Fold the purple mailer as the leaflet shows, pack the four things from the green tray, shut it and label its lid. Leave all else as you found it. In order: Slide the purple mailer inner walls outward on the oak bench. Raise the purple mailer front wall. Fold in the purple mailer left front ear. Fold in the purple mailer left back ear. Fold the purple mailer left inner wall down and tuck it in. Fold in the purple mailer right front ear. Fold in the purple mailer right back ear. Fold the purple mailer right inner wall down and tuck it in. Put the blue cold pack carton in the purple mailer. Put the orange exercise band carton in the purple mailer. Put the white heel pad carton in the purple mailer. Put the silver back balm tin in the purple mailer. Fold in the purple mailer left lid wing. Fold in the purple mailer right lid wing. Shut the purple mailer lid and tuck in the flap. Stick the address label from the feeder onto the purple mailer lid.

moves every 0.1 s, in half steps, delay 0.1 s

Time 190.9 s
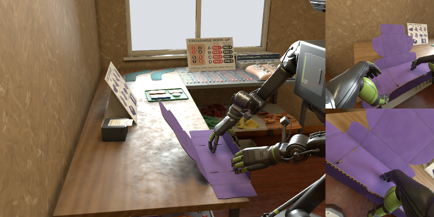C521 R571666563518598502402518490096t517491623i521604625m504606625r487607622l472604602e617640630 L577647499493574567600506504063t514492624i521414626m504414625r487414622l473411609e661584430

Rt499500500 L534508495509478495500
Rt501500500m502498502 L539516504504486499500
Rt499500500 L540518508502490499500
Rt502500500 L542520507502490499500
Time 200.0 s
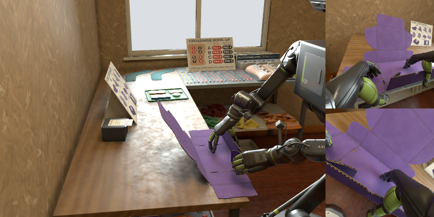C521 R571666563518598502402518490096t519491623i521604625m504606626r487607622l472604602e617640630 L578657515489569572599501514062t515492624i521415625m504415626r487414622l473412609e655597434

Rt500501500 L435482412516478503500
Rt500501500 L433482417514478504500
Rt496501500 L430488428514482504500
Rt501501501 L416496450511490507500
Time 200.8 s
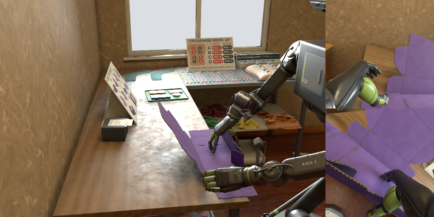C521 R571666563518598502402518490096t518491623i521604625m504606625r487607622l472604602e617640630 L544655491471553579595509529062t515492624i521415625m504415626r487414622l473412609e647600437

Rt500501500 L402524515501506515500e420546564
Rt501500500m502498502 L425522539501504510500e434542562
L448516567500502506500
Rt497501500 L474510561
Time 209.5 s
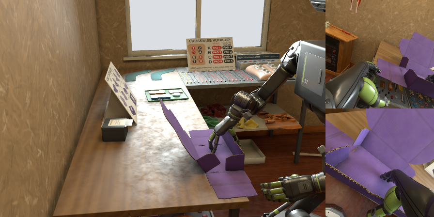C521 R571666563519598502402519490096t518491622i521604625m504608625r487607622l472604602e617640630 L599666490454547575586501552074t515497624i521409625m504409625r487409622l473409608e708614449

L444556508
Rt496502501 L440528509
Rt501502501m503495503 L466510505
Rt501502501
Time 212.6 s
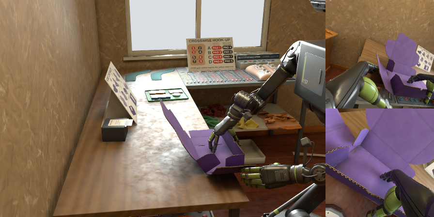C521 R571666563518598502402518491096t518489622i521604625m504607625r487607622l472604602e617640630 L584652500474541587596500529096t515513623i520395624m504394625r487393622l473398604e680602434

Rt497503501m502493503 L461478528506518500500i502498499
Rt502503501m502492503 L452486507503512497500
Rt502502501 L442492491501508496500
Rt501503501 L437494487499508496500i501495498
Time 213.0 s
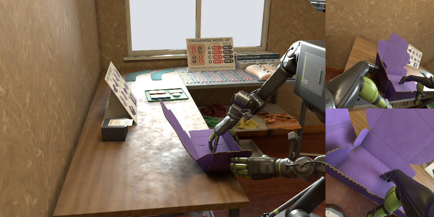C521 R571666563518598502402518491096t517489622i521604625m504607625r487607622l472604602e617640630 L576647505485537592599499517096t515513623i521397625m504394625r487393622l473399604e667599433

Rt499503501 L433494488500508494500i501494498
Rt502503501 L430500493501506485500i501493498
Rt501502501 L432508497503506476500
Rt499503501 L431514501505504471500
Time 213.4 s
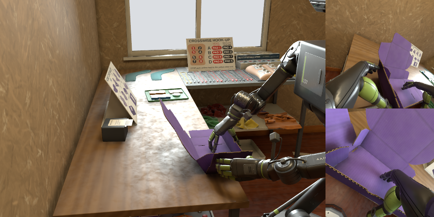C521 R571666563518598502402518490096t517489622i521604625m504607625r487607622l472604602e617640630 L563647502492537593599493511096t515513623i522393624m504394625r487393622l473399604e653597434

Rt501502500 L432516503507504468500t501500500i500498499e409474530
L435516507507504468500i499501500e403468538
Rt499502500m502492502 L437514512507508470500e404476548
Rt501502501 L447516530511514475500t502498501e410498561
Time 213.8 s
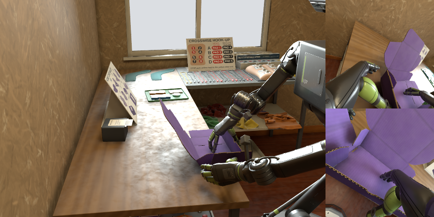C521 R571666563518598502402518490096t519489622i521604625m504606625r487607622l472604602e617640630 L550650502504532595595471506096t514513622i521395624m504394625r487393622l473399604e634592440

Rt500502501 L457514548515520480500i500497499
L467510559515524482500
Rt500504501 L482510561514526485500
L504500551511520488500t502498501e464512545
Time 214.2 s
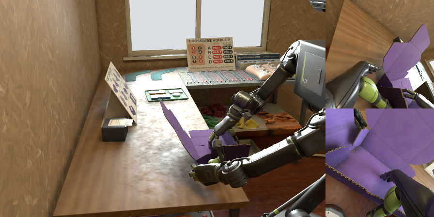C521 R571666563518598502402519490096t518488621i521604625m504606625r487607622l472604602e617640630 L541652511522520595589456489096t515513623i521396625m504394625r487393622l473399604e616595455

Rt496504501 L526490540508512493500t501497501e493488504
Rt501503502m502493503 L547486527502502499500
L555486520495490504500
Rt502504501 L538486521488474502500e544450441
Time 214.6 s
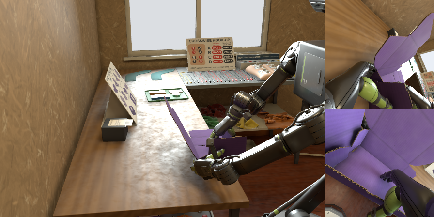C521 R571666563518598502402519490096t516488622i521604625m504606625r487607622l472604602e617640630 L546651520533513594585452477096t516511623i521394624m504394625r487393622l473399604e613594458

Rt501505501 L519490525483460499500e531448458
Rt502503500 L511498528481456506500t500501500e531472467
Rt499502501m502494502 L513506527478460516500r500503501
Rt501502501 L512510525480470523500r500504501
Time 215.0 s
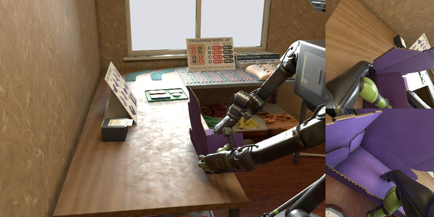C521 R571666563518598502402518490096t518489622i521604625m504605626r487607622l472604602e617640630 L550650524508524597589454504096t515511623i521395624m504393625r487391621l473399604e622585447

Rt500503501 L512512523483476526500
Rt500504501m502494502 L509516520484482528500t498500500
Rt502503501 L503524516482486529500t497500500r500502500
Rt501503501m502494502 L499524511484492522500t496500500r500501500
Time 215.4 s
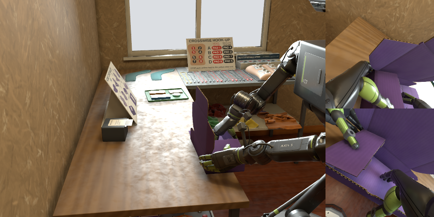C521 R571666563518598502402519490096t517489622i521604625m504606625r487607622l472604602e617640630 L552653527484536592592472527096t518512623i521394624m504394625r487394622l473399604e633600443

Rt499503501 L499516509491496511500t494499500r500499500
Rt501503501 Lt492498500r500498500
L500508506t490497500i501501500
Rt499504501 Lt490496500
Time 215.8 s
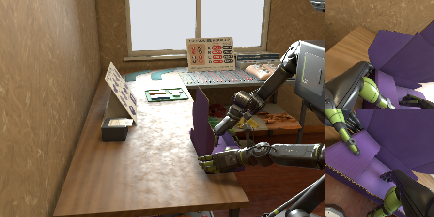C521 R571666563519598502402519490096t517488622i521604625m504607625r487607622l472604602e617640630 L551655527477540589593482532096t520514622i521393624m504394625r487394622l473399604e638609445

Rt502503501 Lt490496500
Rt501503501 Lt490495501i501501501
Rt499503501 Lt490495501
Rt501503501
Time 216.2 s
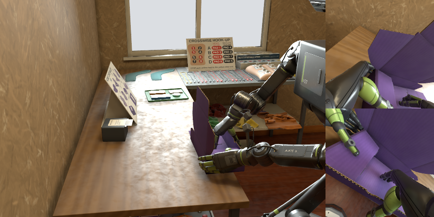C521 R571666563519598502402519490096t518488622i521604625m504607625r487607622l472604602e617640630 L551655527477540589593482532096t517514622i521394624m504394625r487393622l473399604e638609445

Lt492495500
Rt499504501 Lt492496500
Rt501503501
Rt501503501m502493503 Lt493496500
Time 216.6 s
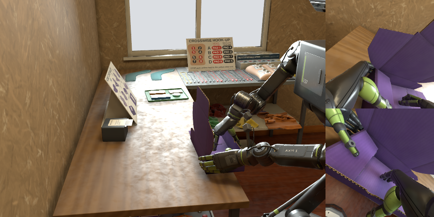C521 R571666563519598502402519490096t518488622i521604625m504607625r487607622l472604602e617640630 L551655528477540589593482532096t514512623i521394624m504394625r487393622l473399604e638609445

Rt499503501
Rt501503501
Lt493496500
Rt499504501 Lt493495500i500502501
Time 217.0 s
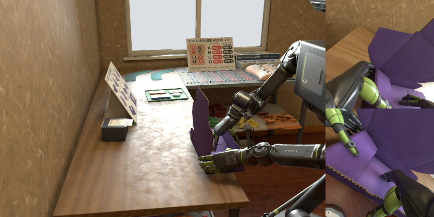C521 R571666563518598502402519490096t517488622i521604625m504607625r487607622l472604602e617640630 L551655528477540589593482532096t514511623i521394624m504394625r487393622l473398604e638609445

Rt502503501
Rt501503501
Rt500503501
Rt496504501 Li501504501
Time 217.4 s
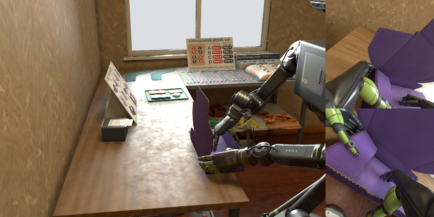C521 R571666563518598502402518490096t518488622i521604625m504607625r487607622l472604602e617640630 L551655528477540589593482532096t514510623i521392624m504394625r487393622l473398604e638609445

Rt501503501 Lt494497499
Rt501503501 Li501504501
Rt500503501 Lt495498500
Rt502503501 Lt498498500
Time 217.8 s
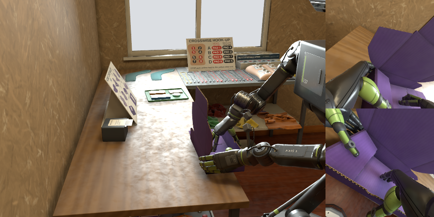C521 R571666563518598502402518490096t517488622i521604625m504607625r487607622l472604602e617640630 L552655528477540589593482532096t514510622i521395624m504394625r487393622l473398603e638609445

Rt501503501m503492502 Li500501500
Rt499504501 Lt499498500i500502501
Rt501503501 Lt502498500i500503501
R506510500500498487500t501503501 Lt497497500i500505501l499498499
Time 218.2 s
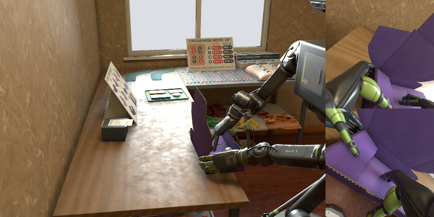C521 R571666563518598502402519490096t517489622i521604625m504607625r487607622l472604602e617640630 L551656528477540589593483532096t516510622i521396624m504394625r487393622l473398603e638609445

R507474496498496486500t499503501
R505438484494496487500t499503501m502492502 Li500505502
R493414466487498494500t497499501m499502500e448464475 Lt495497501i500506502
R488420451482498495500t497497500m498506498e436450485 Lt496497501
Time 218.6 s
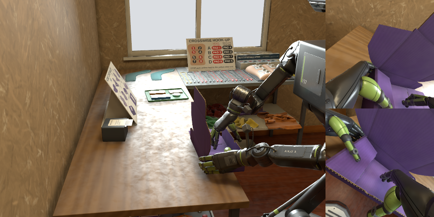C521 R572658560524597500403523488095t517491623i521604625m507599627r487607622l472604602e614639627 L551656528477540589593483532096t517511622i521399626m504394625r487393622l472396602e638610445

R486442439477498495500t499497500m498506498e442448491 Lt497496501i500504501
R491472434475500495500e458458493
R497502444482500497500e475474495 Lt496496500
R504524461e487486498 Li499502500
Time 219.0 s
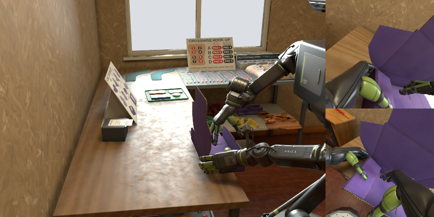C521 R569649546526595485404524484096t515488623i521604625m505606625r487607622l472604602e603629625 L551656528477540589593483532096t517511622i521401626m504394625r487393622l472396602e638609445

R508532474496500501500e496494499 Lt498497501
R508528485e501502497 Lt498497501
R504516494
Lt498500500
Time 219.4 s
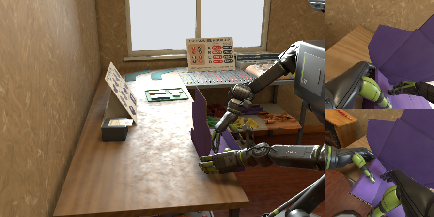C521 R570654541526595483404523483096t515488623i521605625m504606625r487607622l472604602e601627624 L551656528477540589593483532096t515509623i521402626m504394625r487393622l472396602e638610445

Ri501502499 Lt502503500
Lt501504500
L498492494501500496500t501503500
Ri501503499 L493478473503500484500t498502500i500502500
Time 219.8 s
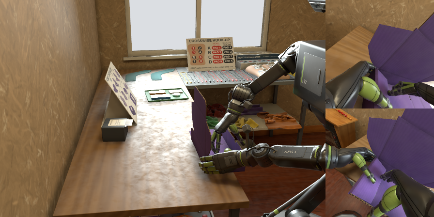C521 R570655541526595483404523483096t515488623i521604625m504606625r487607622l472604602e601628624 L551656528477540589593483532096t516511623i520403626m504394625r487393622l472396602e638610445

Ri500504499 L492470450502500480500i500498500
Ri500504498 L502472436498498492500t499500500i501494499
Ri500504499 L519486441494502508500i501492498
L529502459492508521500t501500500i500494498
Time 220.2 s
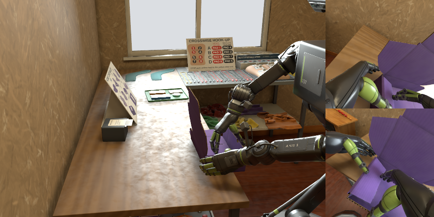C521 R570655541526595483404523483096t515488623i521606624m504606625r487607622l472604602e602628624 L551651517480542589591475532096t514512623i521399626m504394625r487393622l472396602e636597440

L532514477491514530500
L533524491493520536500
L530530503494524540500
Ri500499500 L530536513495518542500
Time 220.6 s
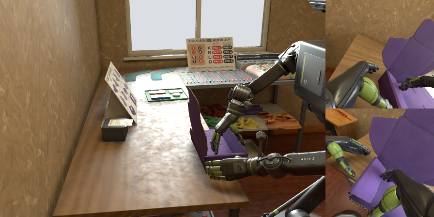C521 R570655541526595483404523483096t515488623i521608623m504606625r487607622l472604602e602628624 L557655512481542589598499521096t515512623i521394624m504394625r487393622l472396602e649606438

L527534519497510541500e554592541
L518524524499504530500e533564536
R504502501i500499501 L506510525501502515500e512536525
R515510499i500498501 L501502516
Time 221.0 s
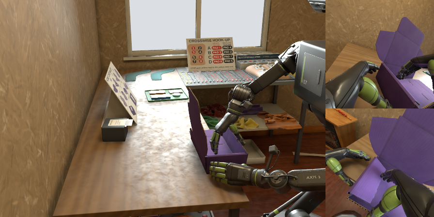C521 R570655541526595483404523483096t516488623i521608623m504606625r487607622l472604602e601628624 L562661516478540589596524514096t515512623i521394624m504394625r487393622l472396602e659623446

R525520498499502498500i500497501 L501500508
R527522491 L501496504
R525522486i500497501
R521522481i500496501
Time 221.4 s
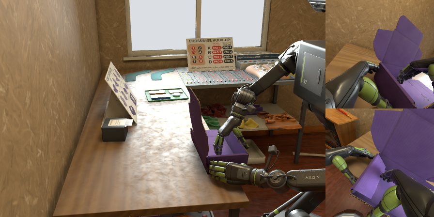C521 R574659539526595482404523485096t516488623i521607624m504606625r487607622l472604602e604630624 L561662518478540589596524513096t515512623i520394624m504394625r487393622l472396602e659625447

R518522477i501495501 L501498504i501500500
R514518472i501494502
R511512469i501494502
R508504468i501493502 L502498506
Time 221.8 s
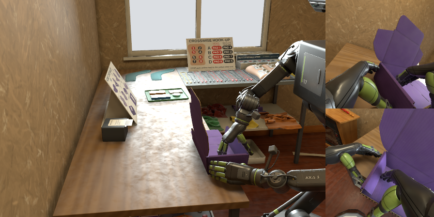C521 R578663534526595483404524485096t515488623i520604624m504606625r487607622l472604602e605632620 L561662518478539589596524514096t515513623i521394624m504394625r487393622l472396602e659625447

R508498466i502493502 Lt500499500i501500500
R507492464 L500498506
R507488464i504494502 L501498508
R506488475t499501500i504494502 Lt501498501i501502500
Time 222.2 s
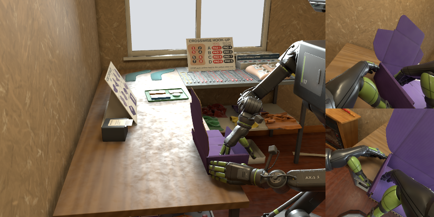C521 R578663528526595483404524486096t515487623i516600625m504606625r487607622l472604602e605632614 L561662517478540589596524514096t514514622i521394624m504394625r487393622l472396602e659625447

R506488485i508494502 Li501503501
R506490492496494501500 Lt502496501i501506502
Rt500499500i510495501 Lt503495501i501507502
Ri510496501 Lt503494502i501508503
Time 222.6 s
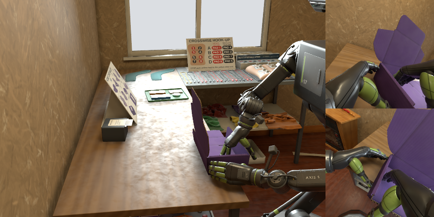C521 R579663527526595484404524487096t515488623i515598626m504606625r487607622l472604602e605632611 L561661517477540589596524514096t513515622i521395624m504394625r487393622l472396602e659624447

Ri511496501 Lt504493502i501509503
Ri511494502 Lt504493502i501511503
Ri511494502 Lt504492502
R496492489t501502501i512493502 L494498515501500502500t505491502
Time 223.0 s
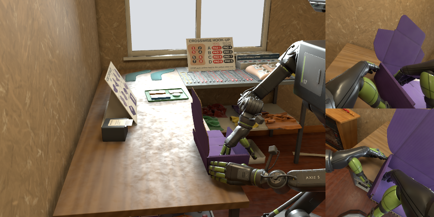C521 R578663527526595484404524488096t515487623i517598626m504606625r487607622l472604602e605632611 L561662516478540589596524514096t513514622i521397625m504394625r487393622l472396602e659624447

R489492487i511494502 L486498515t505492502i501510502
R492496488 L487498517t505494502
R500502487i511494501 Lt505496501
R505506490t499502501i512495501 Lt506496501i502508502
